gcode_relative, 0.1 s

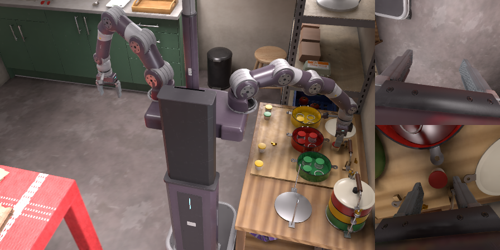R 275 -660 77, 0 -1 -100, 100 -7 0, 60. L 173 528 267, 0 0 -100, 0 100 0, 94. Base. Camera -1183 -337 1396, 71 23 -67, 27 -96 -5

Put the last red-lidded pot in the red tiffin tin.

T1 G91 G1 X0.5 Y0.1 Z-10.2
